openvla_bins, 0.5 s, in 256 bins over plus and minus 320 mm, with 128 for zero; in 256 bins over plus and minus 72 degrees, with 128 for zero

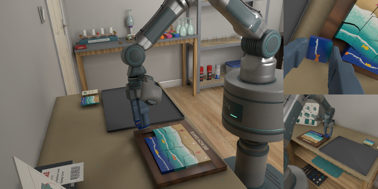R 9 103 886, 16 96 24, 46 14 -88, 42. Base. Camera 515, -8 -91 -40

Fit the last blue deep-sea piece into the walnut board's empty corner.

139 130 123 121 39 88 106 128 128 128
